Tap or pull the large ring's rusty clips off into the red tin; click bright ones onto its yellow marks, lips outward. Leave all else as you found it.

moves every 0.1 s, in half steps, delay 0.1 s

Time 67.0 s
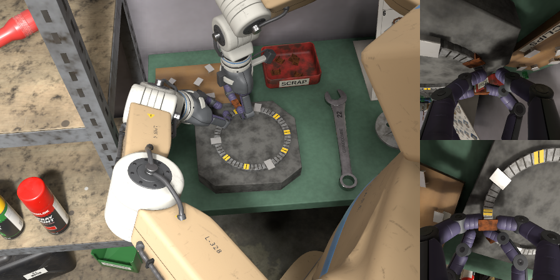C556 R505705411500600500544500410011t500486630i500513629e555616418 L496705410548574547438491578011t500515646i500488645e474633322

L501476496i500492504
L505476498
Li500502499
R503496499 L502494494i500504498
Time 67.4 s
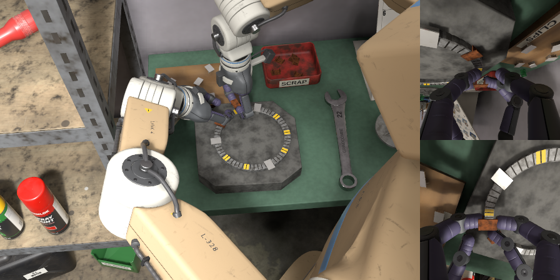C556 R505705412500600500544500410011t500486631i500513629e555616418 L496702411548574547437491577019t500515646i500480649e473630322

Li500504498
hold
R503496497t500516490i500480488
R504486499t500513493i500483491 L500494494497494501500
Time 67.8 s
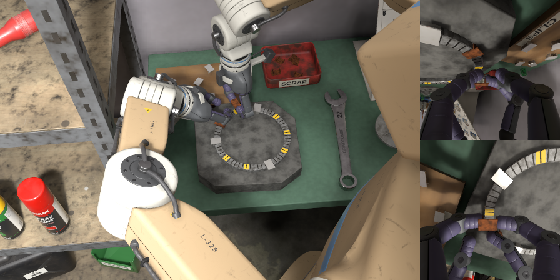C556 R505705412500600500544500410011t500486631i500513629e555616418 L496701410548574547437491577015t500515646i500484647e473630321

R511478506t500511494i500486493 L497492486494486500500
R528478527t500510495i500487494 L489492473489474500500
R547484551t500509495i500489495 L483494464484462503500e473476473
R563490567500498500500 L481498459482456502500e476474472
